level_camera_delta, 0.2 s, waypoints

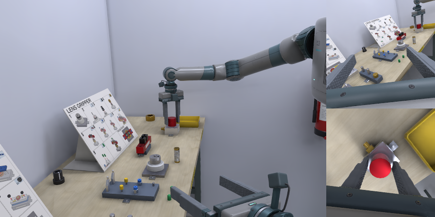R 27 485 1544, 0 100 0, 89 0 46, 60. L 71 352 608, -51 7 86, 86 11 50, 128. Base. Camera 551, -1 26 97, 100 5 0

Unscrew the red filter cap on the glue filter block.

R500501499500573500500 L500500500500500500500 B500500500
